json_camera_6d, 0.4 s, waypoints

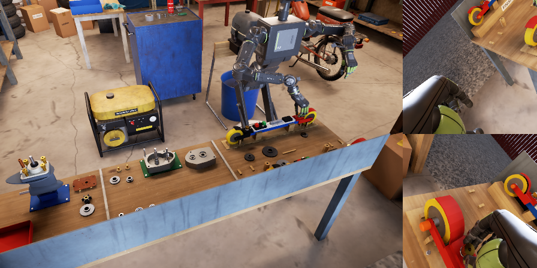R 600 -128 1716, -1 77 64, 79 40 -47, 12, tips 8 36 123, 20 63 125, 4 63 126, -13 57 122, -28 59 109. L 941 -392 1855, -2 78 63, -11 -63 77, 23, tips 15 -21 125, 15 -73 126, 6 -43 74, -10 -40 66, -21 -39 59. Base. Camera 1089, 1 -77 -64
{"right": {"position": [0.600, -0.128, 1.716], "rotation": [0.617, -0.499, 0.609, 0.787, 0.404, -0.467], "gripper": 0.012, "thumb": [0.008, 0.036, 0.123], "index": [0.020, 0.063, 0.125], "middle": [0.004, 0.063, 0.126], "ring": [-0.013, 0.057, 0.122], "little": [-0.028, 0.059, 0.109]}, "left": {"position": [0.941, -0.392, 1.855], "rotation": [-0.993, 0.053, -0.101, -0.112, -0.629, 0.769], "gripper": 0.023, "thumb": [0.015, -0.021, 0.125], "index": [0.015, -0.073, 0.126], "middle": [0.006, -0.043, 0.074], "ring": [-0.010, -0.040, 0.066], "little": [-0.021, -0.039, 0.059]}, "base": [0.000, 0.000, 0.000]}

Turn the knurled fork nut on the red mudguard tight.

{"right": {"position": [0.600, -0.127, 1.715], "rotation": [0.840, -0.336, 0.426, 0.542, 0.541, -0.643], "gripper": 0.000, "thumb": [0.024, 0.077, 0.100], "index": [0.020, 0.039, 0.115], "middle": [0.005, 0.045, 0.118], "ring": [-0.013, 0.056, 0.122], "little": [-0.028, 0.058, 0.109]}, "left": {"position": [0.942, -0.391, 1.856], "rotation": [-0.993, 0.053, -0.102, -0.112, -0.630, 0.769], "gripper": 0.022, "thumb": [0.015, -0.021, 0.125], "index": [0.015, -0.073, 0.126], "middle": [0.006, -0.043, 0.074], "ring": [-0.010, -0.040, 0.066], "little": [-0.021, -0.039, 0.059]}, "base": [0.000, 0.000, 0.000]}
